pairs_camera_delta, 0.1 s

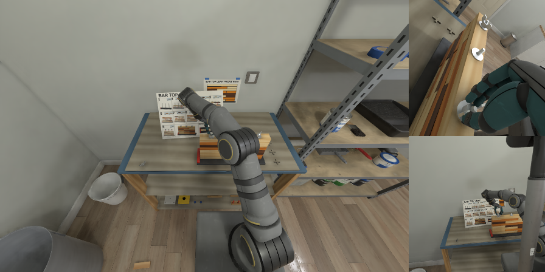R 37 -19 685, 0 68 73, 96 21 -20, 13, tips 9 25 104, 18 48 105, 4 54 105. Base. Head 0 47. Camera 713, 0 -68 -73

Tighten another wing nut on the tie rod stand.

position x=+0 y=+0 z=+0 rotation rx=+0.0 ry=-2.4 rz=-1.9 grip=-3 thumb thumb_x=+3 thumb_y=+2 thumb_z=+0 index index_x=+0 index_y=+1 index_z=+0 middle middle_x=+0 middle_y=-1 middle_z=+0 | base forward=+0 left=+0 turn_left=+0.0
